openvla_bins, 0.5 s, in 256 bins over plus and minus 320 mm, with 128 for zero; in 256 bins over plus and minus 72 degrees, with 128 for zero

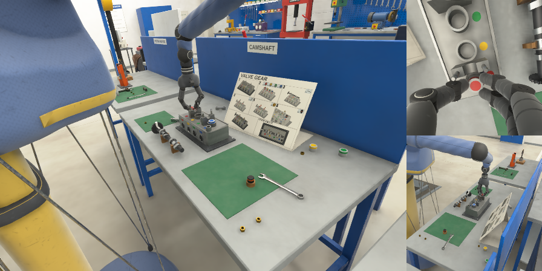R -61 -159 1171, 10 87 48, -97 19 -16, 17, tips 0 -21 176, 15 19 178, -15 20 178. Camera 539, -10 -88 -47

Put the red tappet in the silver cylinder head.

128 131 129 128 128 128 5 128 128 128 128 128 128 128 128 128
